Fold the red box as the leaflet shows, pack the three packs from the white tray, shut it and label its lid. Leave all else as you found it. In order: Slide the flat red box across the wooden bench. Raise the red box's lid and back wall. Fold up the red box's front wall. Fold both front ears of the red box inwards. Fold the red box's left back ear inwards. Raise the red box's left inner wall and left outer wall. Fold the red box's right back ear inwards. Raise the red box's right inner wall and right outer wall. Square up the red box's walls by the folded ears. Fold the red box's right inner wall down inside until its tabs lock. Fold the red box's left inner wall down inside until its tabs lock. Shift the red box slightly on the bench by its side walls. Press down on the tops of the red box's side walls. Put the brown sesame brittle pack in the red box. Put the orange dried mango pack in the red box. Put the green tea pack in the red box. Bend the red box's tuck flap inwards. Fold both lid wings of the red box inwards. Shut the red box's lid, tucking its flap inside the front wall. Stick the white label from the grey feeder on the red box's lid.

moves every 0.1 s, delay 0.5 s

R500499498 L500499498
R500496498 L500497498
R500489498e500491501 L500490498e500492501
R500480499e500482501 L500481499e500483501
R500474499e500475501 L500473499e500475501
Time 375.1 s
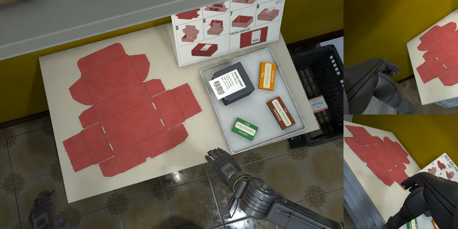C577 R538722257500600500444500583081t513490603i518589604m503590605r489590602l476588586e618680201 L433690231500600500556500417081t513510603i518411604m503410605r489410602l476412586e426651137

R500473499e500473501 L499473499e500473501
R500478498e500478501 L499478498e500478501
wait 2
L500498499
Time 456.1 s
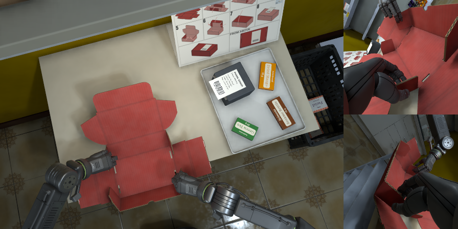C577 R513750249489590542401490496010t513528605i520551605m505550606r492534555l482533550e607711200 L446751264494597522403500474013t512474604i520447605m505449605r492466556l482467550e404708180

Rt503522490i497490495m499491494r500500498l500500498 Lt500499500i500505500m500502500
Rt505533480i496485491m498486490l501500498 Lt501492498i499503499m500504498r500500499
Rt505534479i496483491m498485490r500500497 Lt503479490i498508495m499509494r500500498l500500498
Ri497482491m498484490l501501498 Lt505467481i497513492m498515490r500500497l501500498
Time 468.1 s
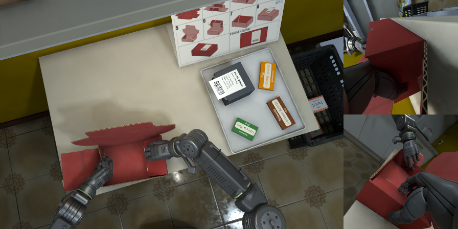C577 R492755269495600499401495486048t513509605i517570606m504570605r490570602l477572592e566709220 L442757266481550585402500479000t512465603i520456605m506456605r491464547l482465543e393723160

hold
hold
hold
Rt500505500i500496500r500495500l500494500
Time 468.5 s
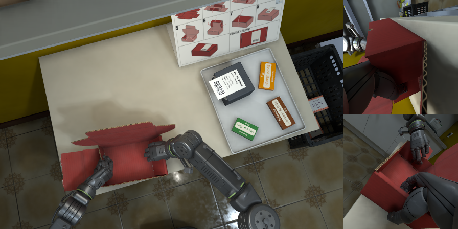C577 R492761269500600499401500486048t513509605i517570606m504570605r490570602l477572592e564711220 L442757266482550585402500479000t512465603i520456605m506456605r491464547l482465543e392723160

R501500499
R502500499i500499500r500495500l500495500
Rt500504500i500502500r500501500l500494500
R503500500500500501500t500504500l500494500
R504499500500500502500t500504500l500494500
R504499500499500503500t500504500l500495500
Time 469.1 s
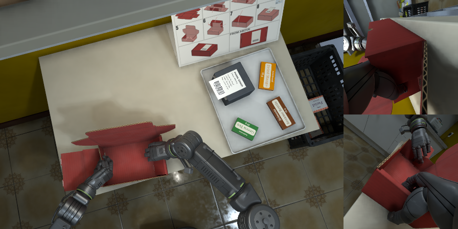C577 R492761269500600500401500486046t513511605i517569606m503570606r490568602l477569592e564711220 L442757266482550585402500479000t512465603i520456605m506456605r491464547l482465543e392723160

R504499500499500503500t500504500l501500500
R504499500499500504500t499504500 Lt502472484i496515492m498518488
R505499500500500505500t499504500
R504499500500500506500t499504500
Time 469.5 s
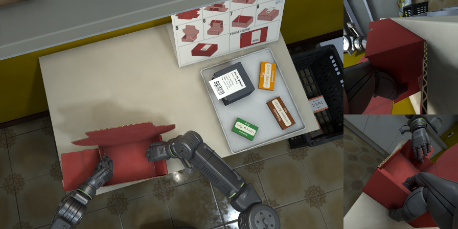C577 R493762269500600500401500486042t513515605i518570606m503569606r490568602l476562592e564711220 L442757266482550585402500479000t512465603i520456605m506456605r491464547l482465543e392723160

R504499500499501506500t500505500
R503500500499501506500t500501499m501499499l499502500 Lt502470483i495513493m499517488
R503499500499501506500t501513496i500493500m501495499r500498500
R503499500499500506500t503526490i500485498m501490498r500496499l500501500
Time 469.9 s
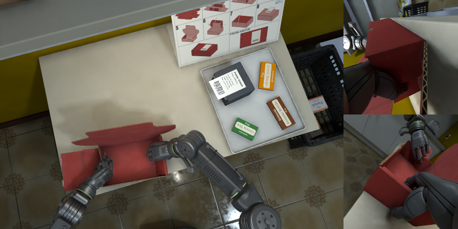C577 R494761269497600499401496486038t513519605i518570606m503569606r490568602l477563592e566712219 L442757266482550585402500479000t512466603i520456605m506456605r491464547l482465543e392723160

R503499500499500506500t504534483i500480496m500488497r500494499l500498500
R501499499499500506500t504530485m500490497r500495499l500499500
R500499499t504529485i499482496m500488497r500495500l500498500
R499499499500500503500l500497500
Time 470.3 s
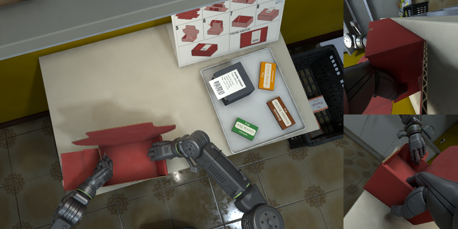C577 R494761269489599498402489487034t513523605i518570606m503569606r490569602l477565592e568714218 L442757266482550585402500479000t512466604i522457604m505457604r491464547l482465543e392723160

R499499499r500495500
Ri500487496m500493498r500496499
Rr500496499
hold
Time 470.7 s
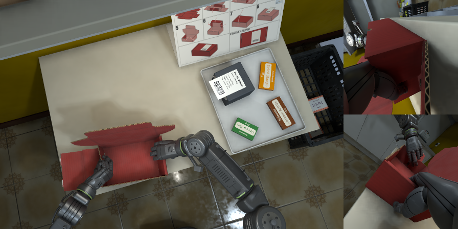C577 R496761269483598497402483487020t513531602i518563605m504564605r490565602l477564592e570716217 L442757266481549585402500479000t512466604i522457604m505457604r491464547l482465543e392723160

Rt503527485r500497500
Lt503470483m499516489
hold
R498498499499500503500
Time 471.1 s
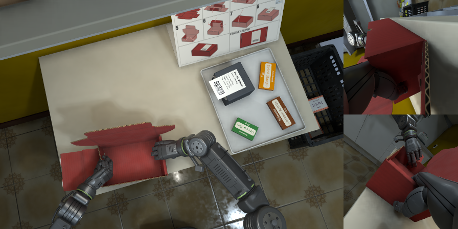C577 R496761269481598497403481486014t513532602i517558605m504559604r490560601l477562592e570716217 L442757266481549585402500479000t512466604i522457604m505457604r491464547l482465543e392723160

R499498499499500505500m500496499 L500504500
R499498499499500506500 Li494514493
R499498499499501506500r500498500
R499497499499501505500r500499500l501498500
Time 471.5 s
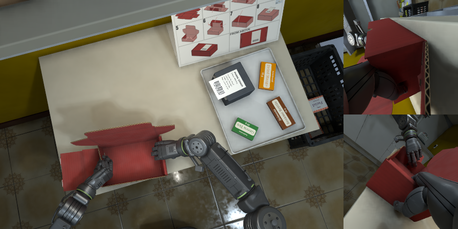C577 R496761269482598498403481486014t513532602i518558604m503559604r490560602l477562592e570716217 L442757266481549585402500479000t513466604i522457604m505457604r491464547l482465543e392723160

Li497516491
Ri500491497r500500499l501497500
Rm500497499l500497500
Rr500499499
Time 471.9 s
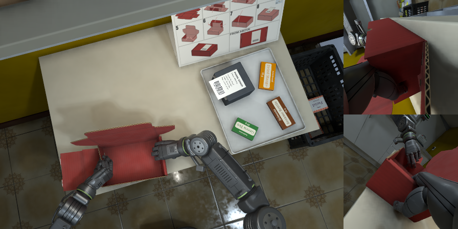C577 R496761269478598497404478486014t513532603i518558604m503559604r490559602l477563591e570717217 L442757266482549585402500479000t512466604i520456605m505457604r491464547l482465543e392723160

Rr501497499l500498500
R498499499500501497500t503527486
R497501499501501490500e493488505
R496501499502501484500
R495500499503501480500t503529484i499486496m500492498l500498500
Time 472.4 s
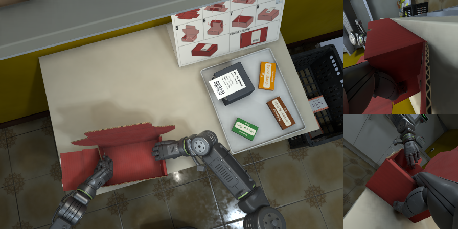C577 R496761269476597496404476486014t513532603i518557604m503558604r490560601l477562591e570718217 L442757266482550585402500479000t512466604i519456604m505457604r491464547l482465543e393723160

R496498499502501487500t503529485r500497500l499498500
R498497499500501498500
R500496499499500507500t503530483l499498500
R500495499498500511500t504531483i500487497m500493499r500497500
R499496499499500509500i500487496r500497499l500498500
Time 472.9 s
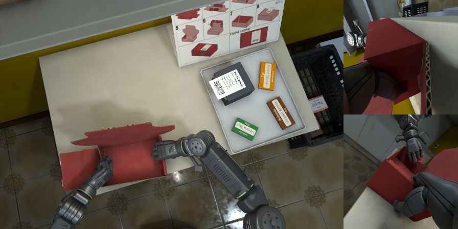C577 R496762269488599498402488486013t513533603i518558604m503559604r490559601l478561591e568713218 L442757266481550585402500479000t512466604i519456604m505457604r491464547l482465543e393723160

Rr499498500l501498500
Rt504530482r499498500
R499498499
Ri499490497r500498500
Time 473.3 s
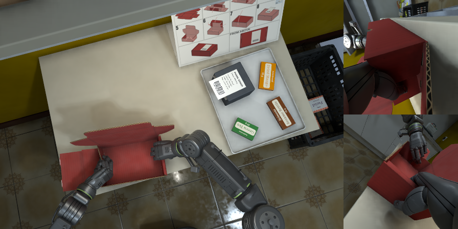C577 R496761269491600499401491486008t513535603i517555604m503556604r490557601l477559591e569713218 L442757266481550585402500479000t512466603i519456604m505457604r491464547l482465543e393723160

Rr501497499
hold
R498498499500501500500r500497499
R497500499501501494500
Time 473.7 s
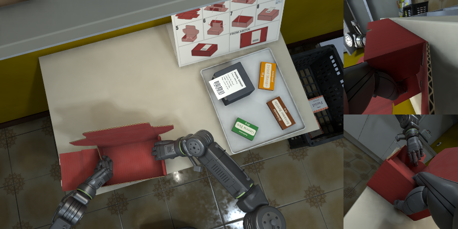C577 R496761269486599498402486486006t513535603i518552603m503553604r489555601l477559591e569714218 L442757266481550585402500479000t512466603i519456604m505457604r491464547l482465543e393723160

R496501499502501486500t504531482i500490496m501493497r500498500l499498500
R496503499502501481500
R496503499503500479500t503530483i500489496r500497500l499498500 L500503499
R500502501502499484500r500496499l500499500 L503503499501498500500
R504501503502498491500l500498500 L507503499501497500500
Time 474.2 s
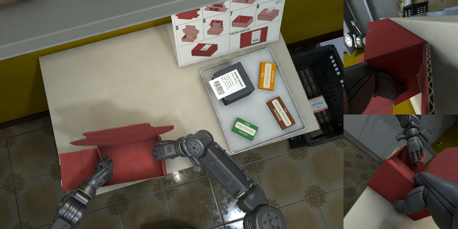C577 R496761269488599498402488485004t513535603i517552604m503553604r490554601l478558591e569714218 L442757266481550585402500479000t512466603i519456604m505457604r491464547l482465543e393723160

R509501505501496496500 L511503498501496500500
R512501507500496499500m500492497 L513502497501495500500
R512501507500496499500 L513502498502495500500
R510501506500496499500 L510502498502495501500
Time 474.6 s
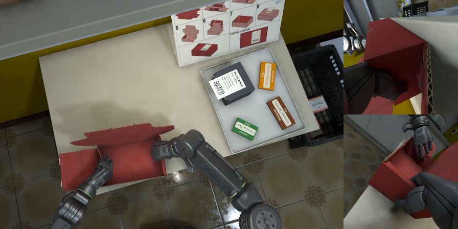C577 R496762269509600501401509485004t513536603i517552604m504553604r490554601l477556591e563709220 L442757266481550585402500478000t512466603i519456604m505457604r491464547l482465543e393723160

L507502499
hold
hold
L501502499501500500500
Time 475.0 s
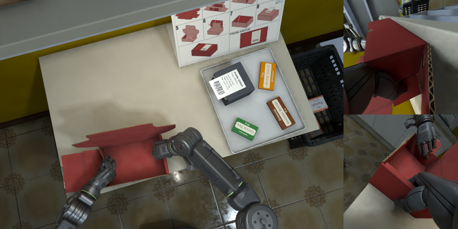C577 R498762271511599502403511481004t513537603i518553604m503553604r490554601l477555591e562709220 L445757265477550584404500474000t512466603i519456604m505457604r491464547l482465543e396729159

hold
Rt503528483r501495498l500499500
Rt502527484i500489497 Lt502472485i497515493m499515490
Rt501514494i500495499m500496499r500498499 Lt501485494i499507497m500508496
